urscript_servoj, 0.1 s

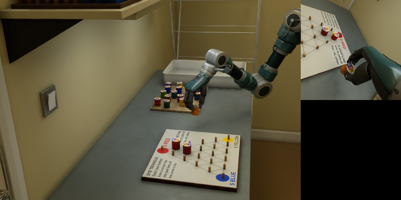R joints 8 21 21 114 19 -87 3, 495 -376 120, 5 -1 -100, 96 -27 5, 25, tips 15 27 124, 24 67 125, 6 67 125, -10 43 56, -22 42 51. Torso joints 792. Base. Camera 1589 512 708, -64 -68 -37, -72 69 -4
servoj([0.1340, 0.3707, 0.3711, 1.9849, 0.3233, -1.5257, 0.0489])
rq_move(189)
set_thumb([0.015, 0.027, 0.124])
set_index([0.024, 0.067, 0.125])
set_middle([0.006, 0.067, 0.125])
set_ring([-0.010, 0.043, 0.056])
set_little([-0.022, 0.042, 0.051])
set_torso([0.792])
set_base([0.000, 0.000, 0.0000])

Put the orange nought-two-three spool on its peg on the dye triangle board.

servoj([0.2339, 0.3210, 0.2286, 1.9334, 0.2269, -1.5287, 0.1042])
rq_move(227)
set_thumb([0.016, 0.040, 0.120])
set_index([0.023, 0.060, 0.123])
set_middle([0.006, 0.061, 0.123])
set_ring([-0.010, 0.044, 0.055])
set_little([-0.021, 0.041, 0.051])
